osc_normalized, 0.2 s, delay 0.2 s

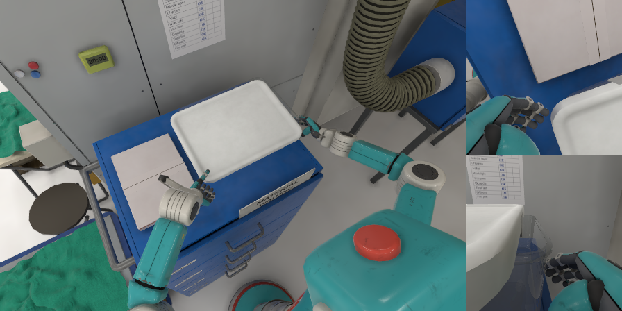R 423 -339 46, 62 54 -57, 74 -65 18, 50, tips 10 1 82, 14 61 83, 3 61 82, -8 61 80, -18 62 71. L 416 5 121, 44 -86 -27, 12 -25 96, 45, tips 10 -3 82, 14 -58 83, 3 -58 83, -8 -59 81, -18 -60 71. Camera 169 144 707, 38 -35 -86, -64 -77 3

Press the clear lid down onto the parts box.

[0.000, 0.000, 0.000, 0.000, 0.000, 0.000, -0.58, 0.000, 0.000, 0.000, 0.000, 0.000, 0.000, 0.000, 0.000, 0.000, 0.000, 0.000, 0.000, 0.000, 0.000, 0.000, 0.035, -0.018, -0.003, 0.000, 0.000, 0.000, -0.42, 0.000, 0.000, 0.000, 0.000, 0.000, 0.000, 0.000, 0.000, 0.000, 0.000, 0.000, 0.000, 0.000, 0.000, 0.000]
